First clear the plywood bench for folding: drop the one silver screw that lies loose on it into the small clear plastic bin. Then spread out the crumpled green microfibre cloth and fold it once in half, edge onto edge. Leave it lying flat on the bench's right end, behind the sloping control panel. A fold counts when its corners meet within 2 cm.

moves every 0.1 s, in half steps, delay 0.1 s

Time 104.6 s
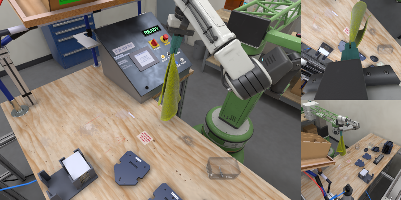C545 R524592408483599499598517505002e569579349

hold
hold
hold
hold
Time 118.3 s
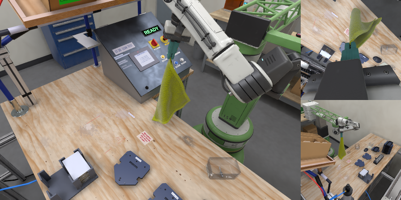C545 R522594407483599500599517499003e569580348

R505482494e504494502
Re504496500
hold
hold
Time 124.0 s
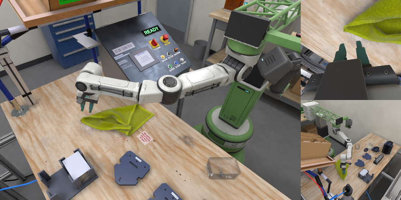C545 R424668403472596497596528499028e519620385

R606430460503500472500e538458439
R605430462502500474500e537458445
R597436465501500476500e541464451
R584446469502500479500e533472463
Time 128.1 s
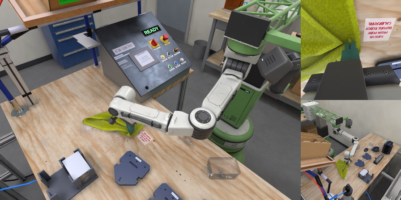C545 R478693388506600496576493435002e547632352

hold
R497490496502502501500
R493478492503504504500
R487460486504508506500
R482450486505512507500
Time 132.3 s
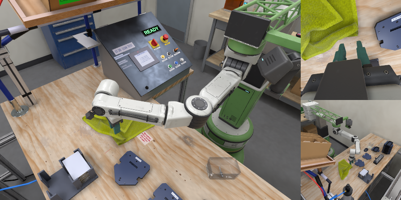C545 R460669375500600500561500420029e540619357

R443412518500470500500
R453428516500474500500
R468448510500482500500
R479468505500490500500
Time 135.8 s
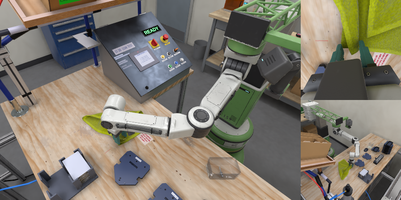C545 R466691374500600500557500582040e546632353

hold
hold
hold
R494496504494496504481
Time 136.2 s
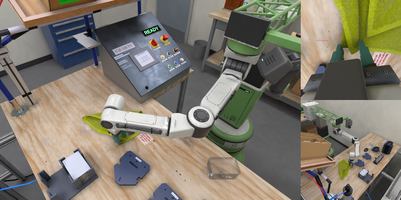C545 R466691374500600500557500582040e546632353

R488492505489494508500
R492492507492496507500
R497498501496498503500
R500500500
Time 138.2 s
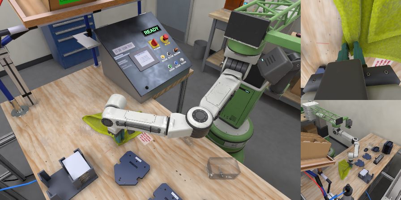C545 R464694375496600494554507584011e545633354

R501500498500500500494
R500500500500498500494
R500500500
hold
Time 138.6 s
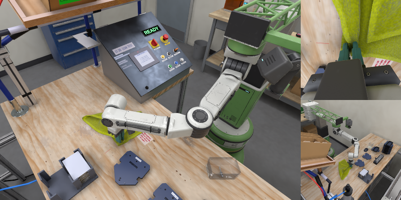C545 R464694375496600494553507584011e545633354

hold
hold
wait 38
R499500497
R496498494
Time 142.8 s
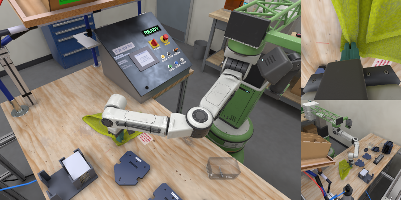C545 R464694375496600494553507584004e545633354

R493496492
R493496492
R496496494
hold
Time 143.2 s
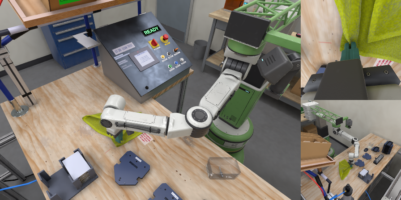C545 R463693373497600495553507584003e545633354

hold
hold
R496488498500502500500
R490474493500506500500e492476503
R475458483500514500500
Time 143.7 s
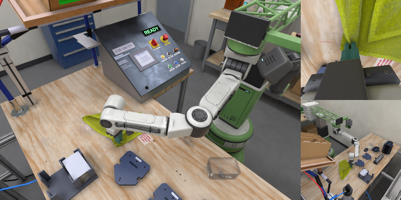C545 R462691373496600495554506584003e544631354

R458450472501522498500
R439470462503530499500
R429498454503536499500
R440526460503532499500
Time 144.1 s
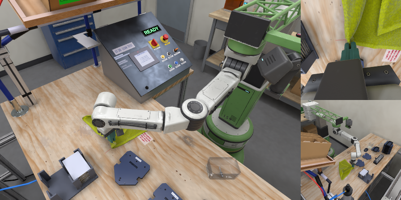C545 R452684366497600497568505573003e535626362

R458540472503524499500
R475542483500516500500
R485534490499508502525
R494518495
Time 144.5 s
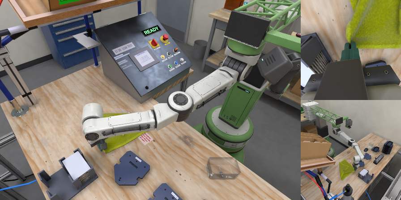C545 R444692360497600499579503561003e528629371

hold
hold
hold
hold
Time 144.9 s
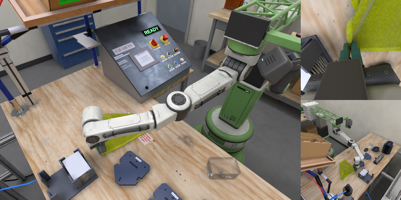C545 R444693360496600499579504561018e528630371

hold
hold
R500498500
R499486502
R501468503
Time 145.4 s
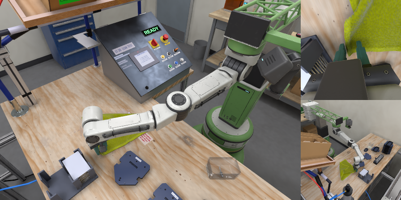C545 R444693360496600499579504561028e528629371

R509436509
R519410516500498500500
R534404534501474498500e531452457
R550412551502446496500
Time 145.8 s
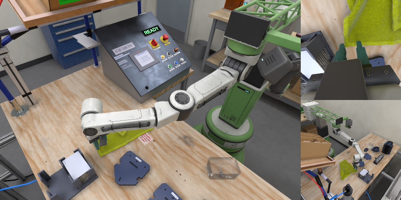C545 R446678363496600498578504563028e532622365

R565418565502432496500
R571416572504430497500
R572418571504436497500e534468468
R564426564504442497500e527468478
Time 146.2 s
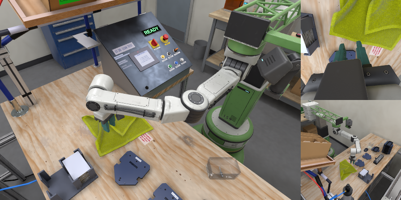C545 R458663374498600498546502589028e539617358

R547446549504456497500e514470489
R531468532502472496500e509476496
R517482515502486496500e505484498
Re503492499
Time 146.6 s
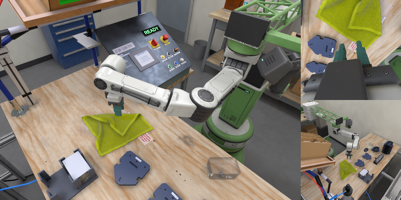C545 R468651384500600499515501599028e543610355

hold
hold
hold
hold
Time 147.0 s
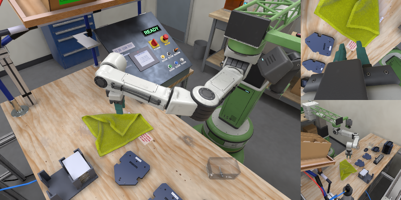C545 R469651385500600500513500599028e543609355

R500512500500496500500
R498528499497492501500
R497552496497486501500
R496574494496478500500
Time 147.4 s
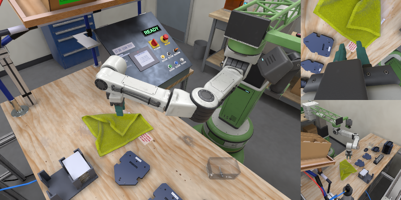C545 R468656385500600499508501600028e543612354

R496600491494470499500
R495612493493468501500e497550501
R495614493495472502500e499552502
R496604494496478500500e497550505
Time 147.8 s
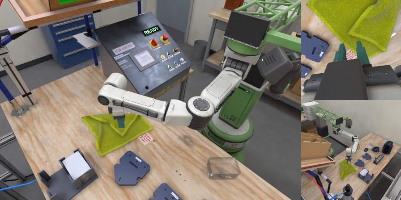C545 R467679383501600494486506599028e543623354

R499584497497486501500
R500562500
R501538498
R500526500
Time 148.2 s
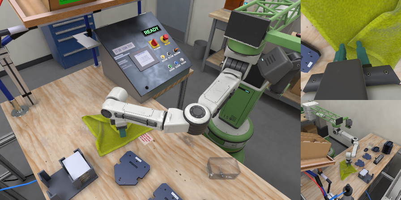C545 R467692383501600493480507598028e543630355

R500514500
R500504500
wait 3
R500500500500500500472
R501500498
hold
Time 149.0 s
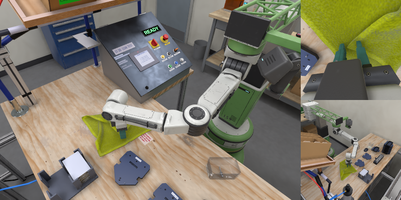C545 R467695383501600494480506598028e543632355

R502498492
R502498488
R504496484
R502494488
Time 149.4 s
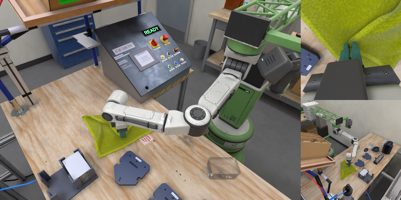C545 R467694381501600494480506598002e544632354

R502494492
hold
hold
hold
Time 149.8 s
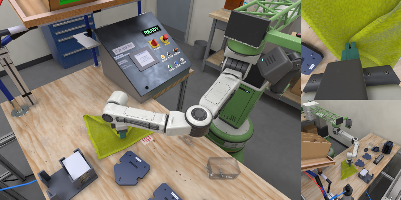C545 R468694379501600493480507598002e544632354

R499486506501502498500
R500468513
R500442527505502496500e485466508
R497420541507504495500
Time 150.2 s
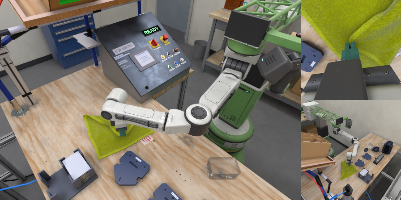C545 R468687382502600495481505598002e543628355

R495408563512508490500
R494414582515512488500
R493428600517516484500
R491446613520516483500e444482561
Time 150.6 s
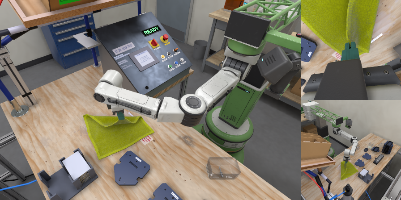C545 R466670398511599504490497599002e535621362

R491470622523516482500e442496569
R492490624523518482500
R493514622523518482500
R491536617521516481500
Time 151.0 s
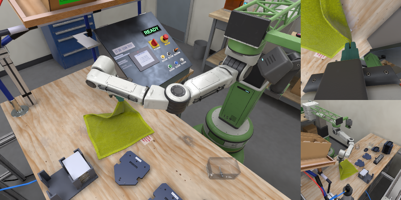C545 R464667424525595517501482598002e523623378

R492554604520514483500
R494562589518514487500
R496562568514510491500
R497556550510506494500
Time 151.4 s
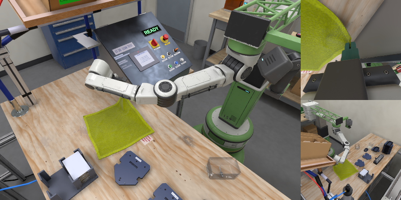C545 R463679443537589526507470595002e516632394

R497552537506504496500
R497550532504504497500e493522535
R499544524504504497500e494514529
R499534515504502497526
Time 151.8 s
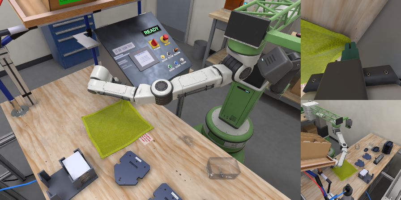C545 R462690450541587528509466594002e515637402

R498518508
hold
hold
hold
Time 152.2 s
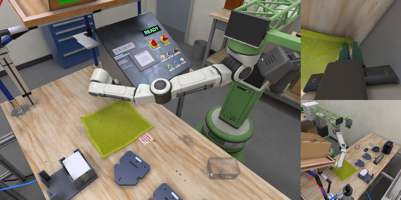C545 R462692451541587529509465593016e514638403

hold
R500498500
R500488500
R503472499
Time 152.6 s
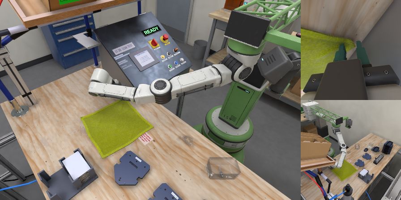C545 R462692451541587529509465593028e514638403

R504444497
R505424494499498502500
R509414487490484506500
R513414480480470512500e516454434
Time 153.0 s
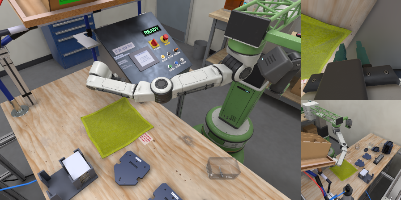C545 R463680450539587529507466594028e514634400

R518410469473456518500e522444422
R524404463469450520500e529434423
R526400457469446520500e530426432
R527400460469446520500e533418445
